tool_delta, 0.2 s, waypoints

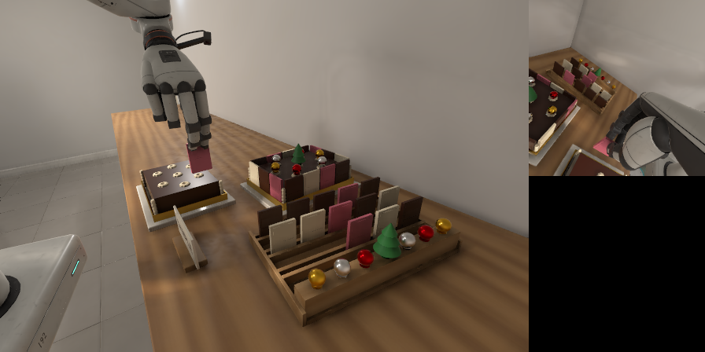R -154 146 537, 1 100 -1, 45 -1 -89, 2, tips 21 53 176, 34 75 178, 9 77 178, -14 60 80, -31 59 72. Camera 1121, -3 41 91, 100 6 0

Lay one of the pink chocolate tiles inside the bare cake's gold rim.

R477448502502498498498t502510497i499494498m499497498r500500500l501500500
